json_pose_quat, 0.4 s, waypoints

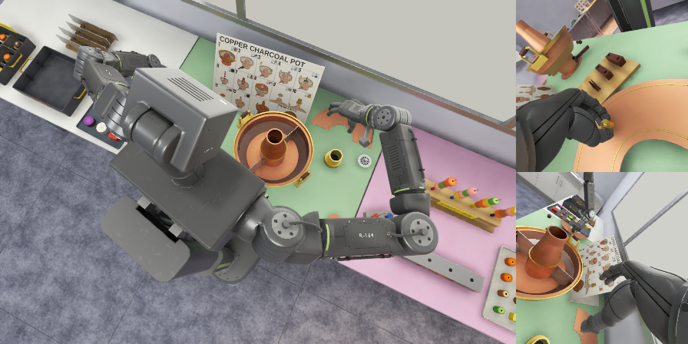R 496 -149 332, 1 9 -100, 12 99 9, 70, tips 13 -2 105, 20 80 106, 5 81 105, -8 34 55, -18 33 50. L 280 457 43, 0 5 -100, 1 100 5, 11, tips 13 -26 105, 20 -50 105, 5 -50 105, -8 -33 49, -18 -33 45. Base. Camera 16 -204 1228, 20 17 -96, 63 -78 0
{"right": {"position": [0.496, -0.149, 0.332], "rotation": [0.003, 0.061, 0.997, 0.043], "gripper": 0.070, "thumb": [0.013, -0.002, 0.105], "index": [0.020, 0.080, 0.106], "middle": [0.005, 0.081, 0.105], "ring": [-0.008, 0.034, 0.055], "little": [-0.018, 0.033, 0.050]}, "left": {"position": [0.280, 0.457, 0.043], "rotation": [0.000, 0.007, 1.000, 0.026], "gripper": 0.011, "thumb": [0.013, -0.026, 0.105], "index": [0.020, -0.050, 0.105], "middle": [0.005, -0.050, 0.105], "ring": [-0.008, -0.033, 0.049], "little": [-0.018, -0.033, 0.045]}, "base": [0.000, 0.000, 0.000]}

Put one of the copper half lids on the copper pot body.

{"right": {"position": [0.496, -0.150, 0.332], "gripper": 0.071, "index": [0.020, 0.081, 0.106]}, "left": {"position": [0.280, 0.457, 0.047], "gripper": 0.000, "thumb": [0.014, -0.043, 0.099], "index": [0.019, -0.043, 0.103], "middle": [0.005, -0.043, 0.102], "ring": [-0.008, -0.034, 0.048], "little": [-0.018, -0.035, 0.043]}}
